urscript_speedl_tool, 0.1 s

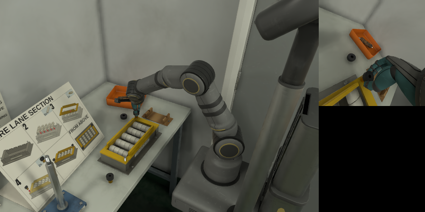R -88 729 971, 0 100 -1, 7 1 100, 21, tips 10 23 104, 20 57 105, 5 56 105. Base. Camera 1582, 2 58 82, 100 -3 0

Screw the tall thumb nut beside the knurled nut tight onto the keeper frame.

speedl(in_tool([0.004, -0.004, -0.004, 0.03, -0.01, 2.01]), a=5)
rq_move(233)
set_thumb([0.000, 0.000, 0.000])
set_index([0.000, 0.000, 0.000])
set_middle([0.000, 0.000, 0.000])
set_base([0.000, 0.000, 0.00])
